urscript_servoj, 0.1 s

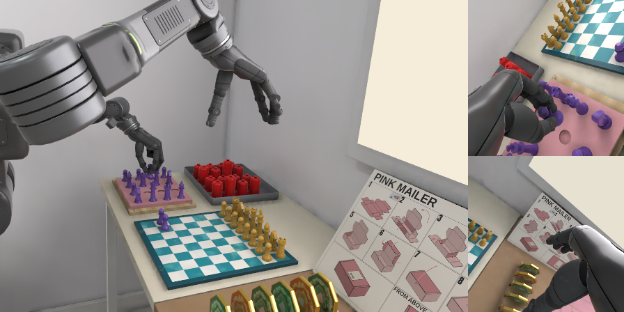R joints 110 76 -84 116 -100 80 -139, 433 -343 412, 5 0 -100, 100 0 5, 96, tips 15 -12 123, 21 106 124, 4 106 125, -13 107 122, -28 104 102. L joints 7 44 -12 119 47 -69 0, 411 248 116, 5 -3 -100, -87 49 -5, 4, tips 16 -36 124, 24 -55 125, 7 -56 126, -10 -40 59, -21 -41 54. Torso joints 375. Base. Camera 88 -1032 565, 42 86 -28, 91 -42 7
servoj([1.9247, 1.3319, -1.4669, 2.0312, -1.7469, 1.4009, -2.4323]) # right
rq_move(0) # right
set_thumb([0.015, -0.012, 0.123]) # right
set_index([0.021, 0.106, 0.124]) # right
set_middle([0.004, 0.106, 0.125]) # right
set_ring([-0.013, 0.107, 0.122]) # right
set_little([-0.028, 0.104, 0.102]) # right
servoj([0.1208, 0.7688, -0.2096, 2.0763, 0.8269, -1.2000, 0.0068]) # left
rq_move(243) # left
set_thumb([0.016, -0.036, 0.124]) # left
set_index([0.024, -0.055, 0.125]) # left
set_middle([0.007, -0.056, 0.126]) # left
set_ring([-0.010, -0.040, 0.059]) # left
set_little([-0.021, -0.041, 0.054]) # left
set_torso([0.375])
set_base([0.000, 0.000, 0.0000])

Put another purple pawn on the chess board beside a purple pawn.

servoj([0.2260, 0.6875, -0.3070, 2.1471, 0.7278, -1.3260, 0.1252]) # left
rq_move(255) # left
set_thumb([0.016, -0.048, 0.119]) # left
set_index([0.022, -0.049, 0.122]) # left
set_middle([0.006, -0.049, 0.122]) # left
set_ring([-0.010, -0.041, 0.057]) # left
set_little([-0.021, -0.041, 0.052]) # left
set_base([0.000, 0.000, -0.0001])
